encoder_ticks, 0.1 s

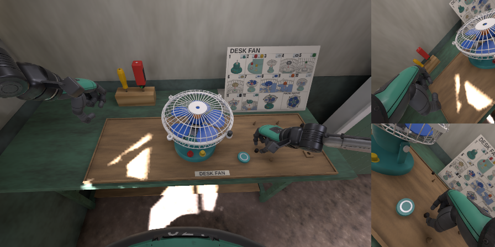R joints 86 73 -124 109 36 -24 55, 431 -290 877, 0 0 -100, 95 31 0, 11, tips 15 28 125, 15 65 126, 6 43 74, -10 41 66, -21 39 60. L joints 71 86 -71 133 65 -60 40, 409 252 1090, 0 0 -100, -97 22 0, 14, tips 18 -26 107, 17 -68 108, 6 -43 74, -10 -40 66, -21 -39 59. Torso joints 372. Base. Head 0 49. Camera 87 0 1426, 64 0 -77, 0 -100 0
3030,2877,635,3294,2457,1772,2671,11,15,28,125,15,65,126,6,43,74,-10,41,66,-21,39,60,2853,3023,1237,3562,2785,1365,2507,14,18,-26,107,17,-68,108,6,-43,74,-10,-40,66,-21,-39,59,372,0,0,2048,2048,2602

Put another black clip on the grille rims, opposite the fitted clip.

2992,2860,650,3270,2416,1785,2709,3,15,35,125,15,59,126,6,43,73,-10,40,65,-21,39,59,2853,3023,1237,3562,2785,1365,2507,14,18,-26,107,17,-68,108,6,-43,74,-10,-40,66,-21,-39,58,372,0,0,2048,2048,2601
